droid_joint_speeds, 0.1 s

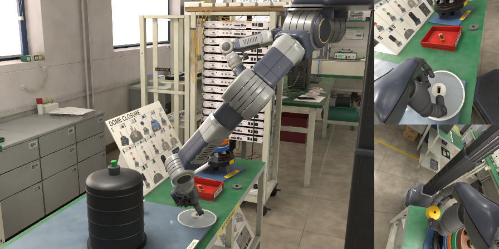R joints 54 86 -105 66 111 -107 -149, 410 -363 287, 0 0 -100, -95 32 0, 24, tips 15 25 124, 24 63 125, 6 64 125, -10 43 56, -22 42 51. L joints 70 60 -133 59 -36 43 95, 363 282 37, -28 -25 -93, -68 73 0, 27, tips 17 -18 107, 16 -76 108, 7 -43 74, -10 -40 66, -22 -39 59. Torso joints 769. Base. Camera -111 1341 611, 42 -87 -25, -90 -44 0

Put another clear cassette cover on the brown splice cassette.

[0.00, 0.00, 0.00, 0.00, 0.00, 0.00, 0.00, 0.91, 0.000, 0.000, 0.000, 0.000, 0.000, 0.000, 0.000, 0.000, 0.000, 0.000, 0.000, 0.000, 0.000, 0.000, 0.000, -0.01, -0.05, 0.00, -0.05, 0.00, -0.01, -0.03, 0.72, 0.000, 0.000, 0.000, 0.000, 0.000, 0.000, 0.000, 0.000, 0.000, 0.000, 0.000, 0.000, 0.000, 0.000, 0.000, 0.000, 0.000, 0.000, 0.00]
